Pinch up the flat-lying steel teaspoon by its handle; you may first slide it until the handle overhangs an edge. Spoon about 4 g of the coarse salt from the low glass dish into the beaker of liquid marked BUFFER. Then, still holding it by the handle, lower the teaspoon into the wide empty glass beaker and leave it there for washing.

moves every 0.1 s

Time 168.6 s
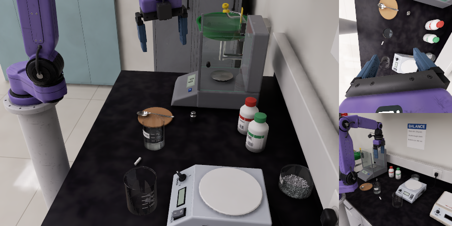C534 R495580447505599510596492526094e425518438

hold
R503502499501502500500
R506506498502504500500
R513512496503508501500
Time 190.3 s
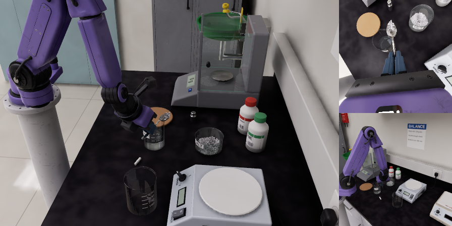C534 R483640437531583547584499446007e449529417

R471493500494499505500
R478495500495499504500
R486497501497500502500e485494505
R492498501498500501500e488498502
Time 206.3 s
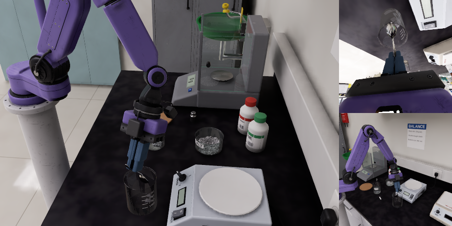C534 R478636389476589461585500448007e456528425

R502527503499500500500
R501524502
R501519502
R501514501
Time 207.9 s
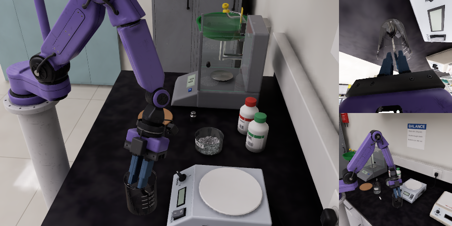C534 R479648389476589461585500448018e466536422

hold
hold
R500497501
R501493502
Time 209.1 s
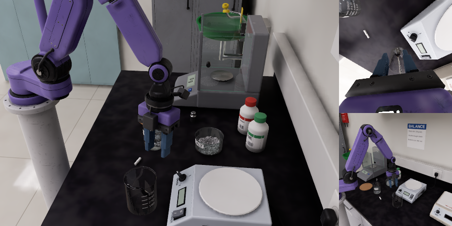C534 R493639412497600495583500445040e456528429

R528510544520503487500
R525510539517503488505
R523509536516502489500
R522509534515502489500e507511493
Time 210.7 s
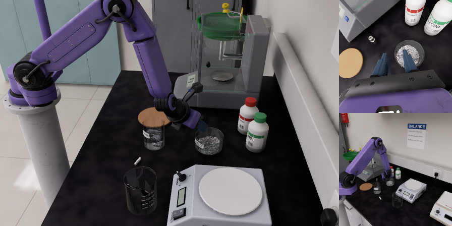C534 R521652457544572553577500436040e472548428

hold
hold
R501504501
R503508503
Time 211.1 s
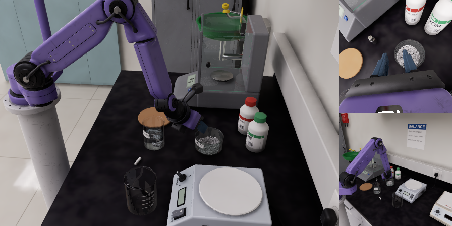C534 R522653458544572553577500436040e473548429

R505512506
R506515507
R505515506
R504512505
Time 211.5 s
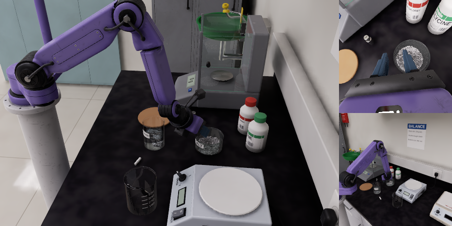C534 R524659460544572553577500436040e477554430

R503508503
R502505502
hold
hold
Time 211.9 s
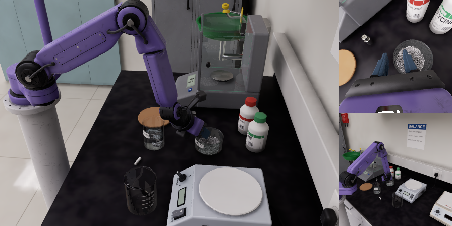C534 R525661461544572553577500436040e478556431

R500500500500500500460
hold
hold
hold
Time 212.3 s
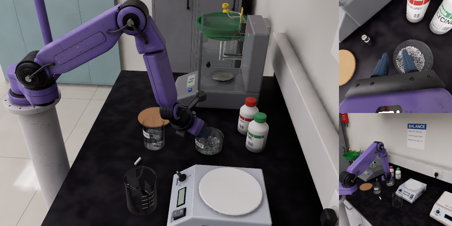C534 R525661461544572553577500436023e478556431

hold
hold
R500499500
R501495499
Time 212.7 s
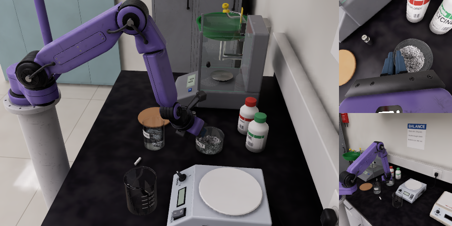C534 R525661461544572553577500436009e478556431

R502490497
R502488497
R502488497
R501492499
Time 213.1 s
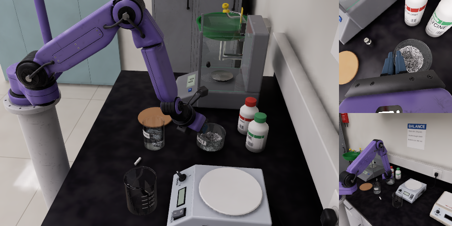C534 R526656460544572553577500436009e476552431

hold
R500500500
hold
hold
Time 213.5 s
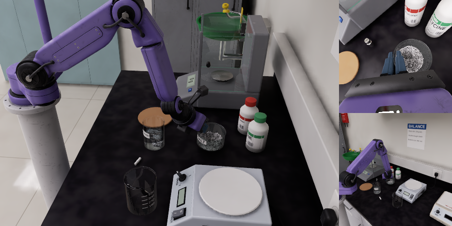C534 R526656460544572553577500436009e476552431

hold
R504497496
R509493491500502499500
R516488483500504499500
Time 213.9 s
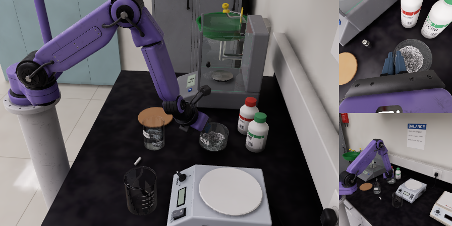C534 R528654457546572552576500435009e476551429

R522486477500504500500
R528487473500505500500
R531489470500507499500
R534491471500509499500
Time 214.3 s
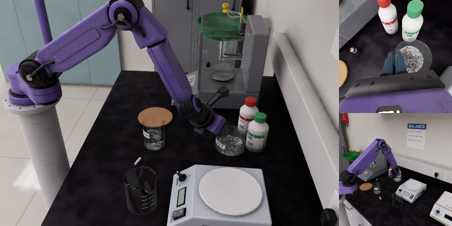C534 R541649445550572548569500428009e476551424

R537494473500511500500
R539497478500512500500
R541499482500514499500
R542501485500517499500
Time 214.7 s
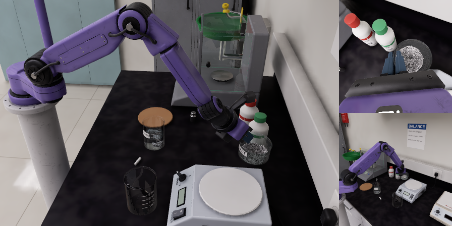C534 R559648436559572538554500416009e481556423

R541504485499518500500
R539507485499518500500
R537509486500519500500
R532511486500518499500
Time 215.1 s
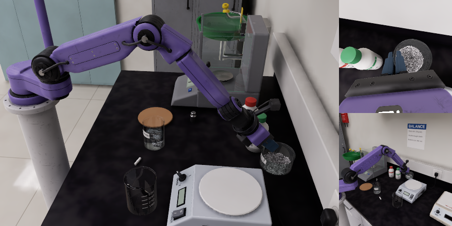C534 R576651429567572520528500404009e488564427

R528512486500515499500
R523512484500512500500
R519512485499509500500
R515511487499507500500
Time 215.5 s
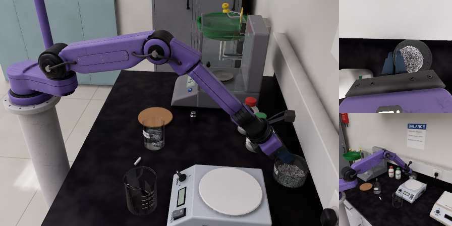C534 R585657423569572508512500401009e493574430

R512510490500506500500
R508509493
R505508496
R502506498
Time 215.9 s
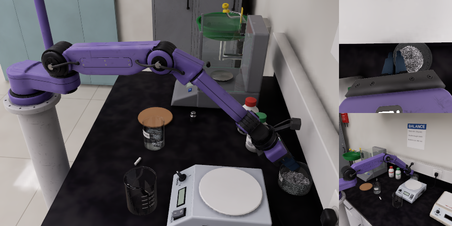C534 R589660420569572506508500400009e495581431

R501504499500501500500
hold
hold
hold
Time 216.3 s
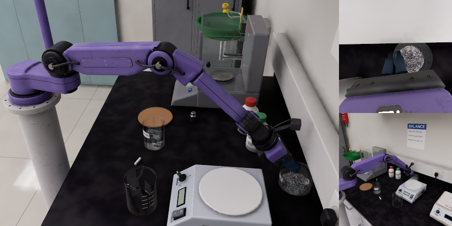C534 R589661420569572505507499400009e495582431

R500502499501500500531
R500501499
R498498499
R496494500
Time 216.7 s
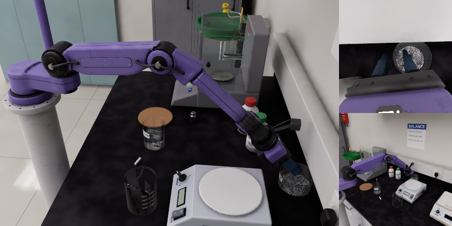C534 R588660420569572505507500400040e495581431

R494487500
R491481499
R487477500
R483475499500499500540
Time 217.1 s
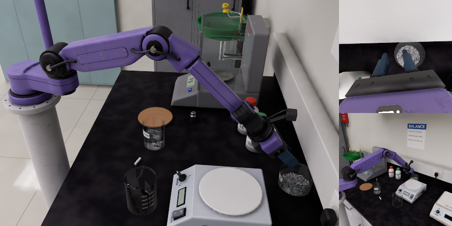C534 R584651419569572505507500400040e493571430

R477471500500499501540
R472468501500499501540
R468467504499497502540
R464466506499494504512
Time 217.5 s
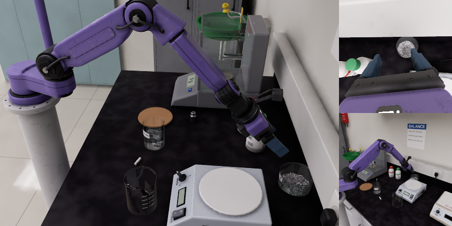C534 R573639420568573506510499400081e484553429

R462465511499492506500
R460466513499492507500
R461467514499492507500
R465470512500492507500
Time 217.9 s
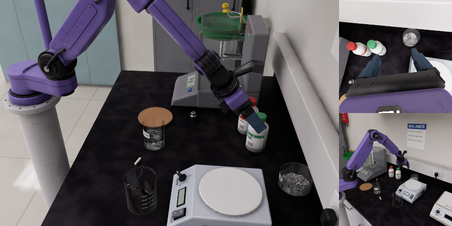C534 R554621425559579513523499403085e471536432

R474478509500493505500
R483487505499496504500
R492494503
R498498501
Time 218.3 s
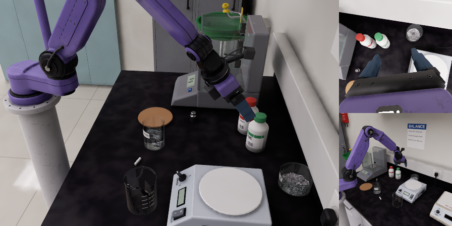C534 R547616427555582516528500404085e464530435

hold
hold
hold
hold
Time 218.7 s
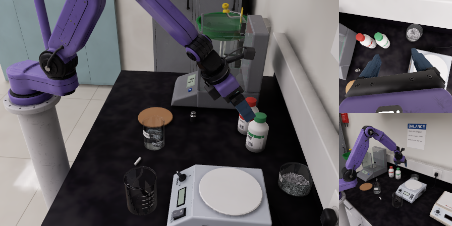C534 R547616427555582516528500404085e464530435

hold
hold
hold
hold
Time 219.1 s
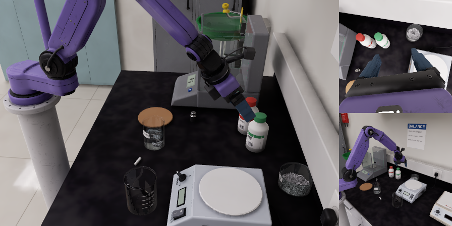C534 R547616427555582516528500404085e464530435

hold
hold
hold
hold
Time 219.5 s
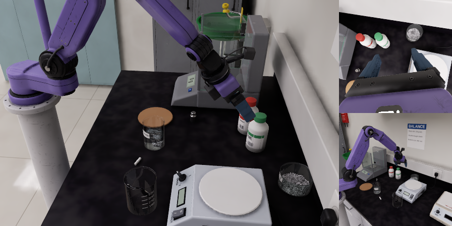C534 R547616427555582516528500404085e464530435

hold
hold
hold
hold
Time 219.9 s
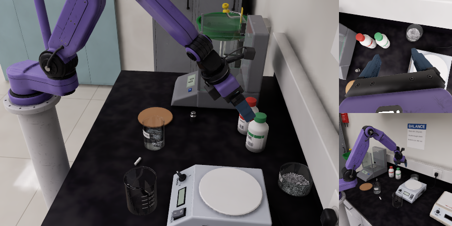C534 R547616427555582516528500404085e464530435

done
